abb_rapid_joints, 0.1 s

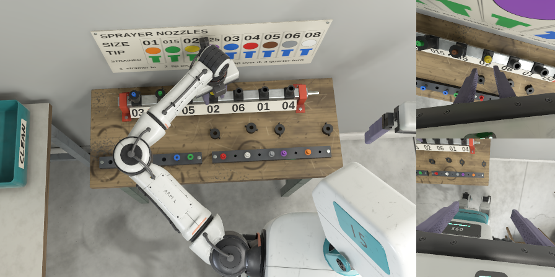R joints 152 22 -95 79 -34 116 -112, 300 -100 494, 0 0 -100, 0 -100 0, 128. L joints 100 52 -97 91 96 -91 68, 499 303 133, 0 0 -100, 48 -88 0, 38. Torso joints 385. Base. Camera 46 279 1399, 25 2 -97, 6 -100 -1
T_ROB_R: MoveAbsJ [151.6,22.3,-95.3,79.4,-33.9,115.6,-111.9], vmax, fine, tool0;
T_ROB_R: g_MoveTo 128.0;
T_ROB_L: MoveAbsJ [100.1,52.4,-96.7,91.4,96.1,-91.2,67.6], vmax, fine, tool0;
T_ROB_L: g_MoveTo 38.2;
Set_torso [385.3];
Set_base [0.0,0.0,0.0];

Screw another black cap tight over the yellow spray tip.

T_ROB_R: MoveAbsJ [151.6,22.4,-95.3,79.8,-34.0,115.4,-111.9], vmax, fine, tool0;
T_ROB_L: MoveAbsJ [99.0,57.7,-99.4,102.4,94.3,-87.3,82.6], vmax, fine, tool0;
T_ROB_L: g_MoveTo 49.9;
Set_torso [386.8];
